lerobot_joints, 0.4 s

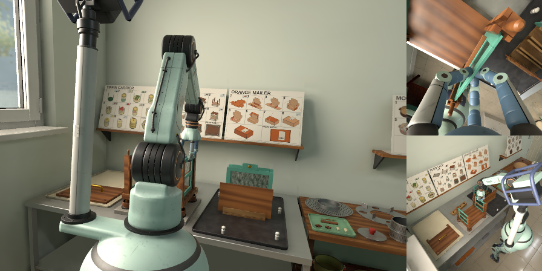R joints -6 16 106 3 53 93, 450 60 262, -1 5 -100, 1 -100 -5, 1, tips 0 -11 146, 5 4 145, -6 4 145. Torso joints 307. Base. Camera -627 -283 533, 96 25 -14, 26 -97 5
{"j1.pos": -5.9, "j2.pos": 15.6, "j3.pos": 106.2, "j4.pos": 3.3, "j5.pos": 53.2, "j6.pos": 93.1, "grip.pos": 0, "thumb_x.pos": 0.0, "thumb_y.pos": -11.4, "thumb_z.pos": 146.3, "index_x.pos": 4.7, "index_y.pos": 4.4, "index_z.pos": 145.2, "middle_x.pos": -5.7, "middle_y.pos": 4.4, "middle_z.pos": 144.7, "t1.pos": 307.4, "forward.pos": 0.0, "left.pos": 0.0, "turn_left.pos": 0.0}

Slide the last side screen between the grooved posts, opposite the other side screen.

{"j1.pos": -5.9, "j2.pos": 15.8, "j3.pos": 106.3, "j4.pos": 3.3, "j5.pos": 52.9, "j6.pos": 93.1, "grip.pos": 13, "thumb_x.pos": 0.0, "thumb_y.pos": -19.1, "thumb_z.pos": 146.1, "index_x.pos": 16.6, "index_y.pos": 8.9, "index_z.pos": 146.1, "middle_x.pos": -16.1, "middle_y.pos": 8.4, "middle_z.pos": 145.7, "t1.pos": 307.4, "forward.pos": 0.0, "left.pos": 0.2, "turn_left.pos": 0.0}
